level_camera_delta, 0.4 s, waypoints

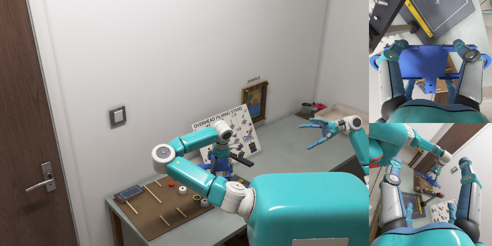R 535 848 1462, -95 7 -30, -30 -1 95, 126, tips 0 -73 123, 72 0 123, 0 72 123, -72 0 123. L 140 1005 1474, -1 97 25, 76 17 -62, 108, tips 0 62 124, 61 0 124, 0 -60 124, -59 0 124. Base. Camera 1253, -1 47 88, 100 3 0

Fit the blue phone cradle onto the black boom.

R500500500 L575475521495550506485t500457494i439502484m497561483r561502482 B500500500
